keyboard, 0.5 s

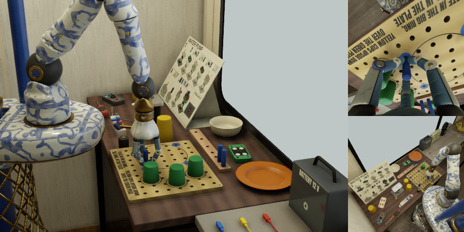R -90 753 1433, 0 100 0, 67 0 74, 9, tips 0 -12 146, 10 6 146, -12 7 146. Base. Camera 799, 0 38 92, 100 0 0

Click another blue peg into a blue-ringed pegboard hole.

> f13 z18
